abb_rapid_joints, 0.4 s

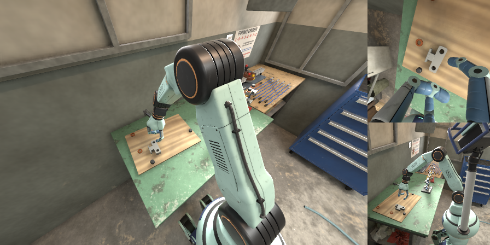R joints 4 22 105 30 43 79, 483 44 141, 10 32 -94, -25 -91 -34, 60, tips 0 28 102, 45 26 146, -28 18 146. Torso joints 241. Base. Head -37 47. Camera 38 161 709, 55 -42 -73, -61 -80 0
MoveAbsJ [4.4,22.3,105.2,30.2,42.8,78.9], vmax, fine, tool0;
g_MoveTo 59.8;
Set_thumb [0.0,28.3,102.0];
Set_index [45.2,25.7,146.3];
Set_middle [-28.2,17.9,146.2];
Set_torso [241.2];
Set_base [0.0,0.0,0.0];
Set_head [-37.3,46.7];

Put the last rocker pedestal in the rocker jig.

MoveAbsJ [2.6,31.1,101.8,39.3,42.1,65.4], vmax, fine, tool0;
g_MoveTo 59.5;
Set_thumb [0.0,28.3,102.8];
Set_index [45.2,25.8,146.2];
Set_middle [-28.9,18.2,146.0];
